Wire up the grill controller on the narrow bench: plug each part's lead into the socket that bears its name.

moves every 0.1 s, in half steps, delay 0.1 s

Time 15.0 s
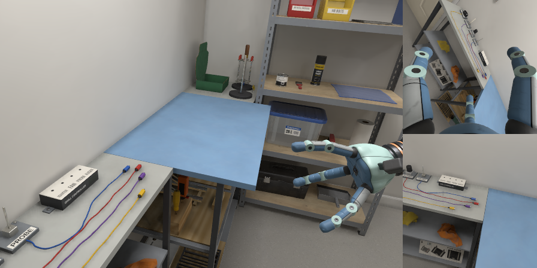C525 R556571360408539497480459589142t500418647i571541647m429541647e578485312

hold
B502499500
B506495500
B512489500
B518484500
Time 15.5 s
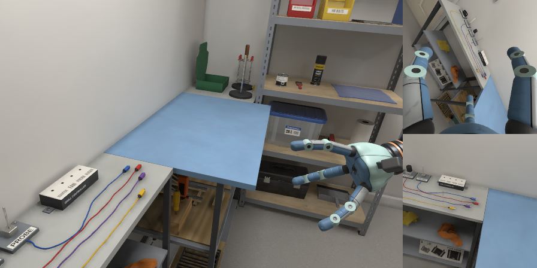C525 R556571363408539498480459589142t500418647i571541647m429541647e577485315

B524479500
B528475500
B532471500
B536468500
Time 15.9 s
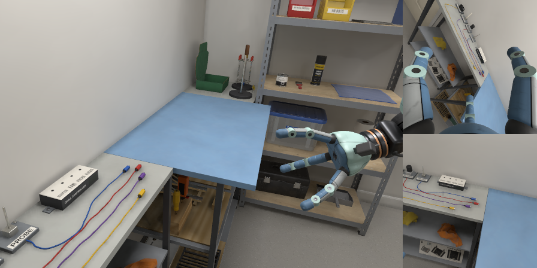C525 R552571376408539498480459589142t500418647i571541647m429541647e574485326

B539466500
B540465500
B541464500
B541464500
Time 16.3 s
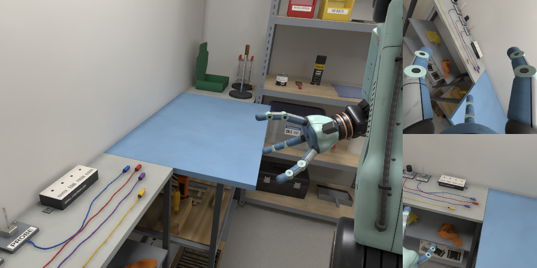C525 R546571398408539497480459589142t500418647i571541647m429541647e568485347

B541464500
B539466500
B537468500
B533471500
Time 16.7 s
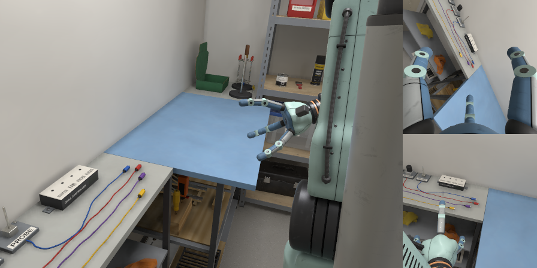C525 R538571424408539497480459589142t500418647i571541647m429541647e560485375

B528475500
B524478500
B519483500
B514488500
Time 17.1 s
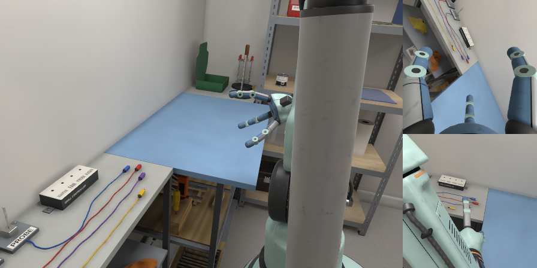C525 R535571438408539497480459589142t500418647i571541647m429541647e556485389

B508493500
hold
hold
hold
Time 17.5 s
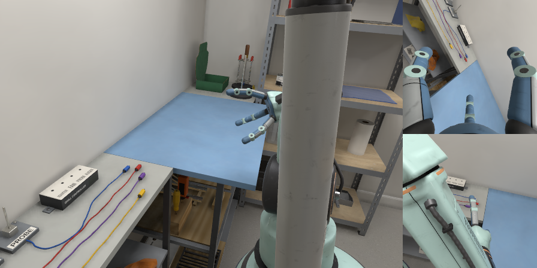C525 R534571440408539497480459589142t500418647i571541647m429541647e555485392

hold
hold
R493510490500490496500t500509500i492495500m508495500
R485522478502478490500t500512500i490494500m510494500
